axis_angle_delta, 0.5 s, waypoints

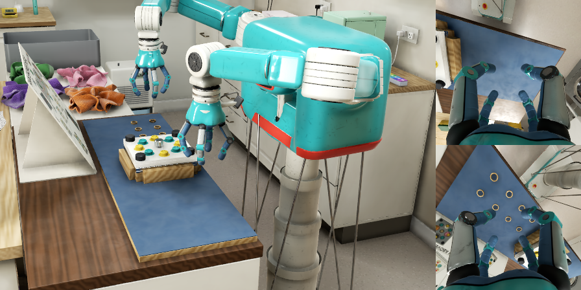R 379 -268 146, -1 0 -100, 1 100 0, 60, tips 0 -36 123, 37 0 123, 0 37 123, -37 0 123. L 403 221 147, 1 0 -100, -84 54 -1, 59, tips 0 36 123, 36 0 123, 0 -36 123, -36 0 123. Base. Camera 847 1300 656, -37 -84 -39, -92 39 3

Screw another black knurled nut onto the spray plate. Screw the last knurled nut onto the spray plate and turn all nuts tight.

right position: 0.0 -0.1 0.0; gripper: 6.0; thumb: 0.0 0.1 0.0; index: -0.1 0.0 0.0; ring: 0.0 0.0 0.0
left position: 0.2 1.1 -0.1; rotation: 0.02 -0.02 -1.00 2.8; gripper: 6.0; thumb: 0.0 0.0 0.0; index: 0.0 0.0 0.0; middle: 0.0 0.0 0.0; ring: 0.0 0.0 0.0
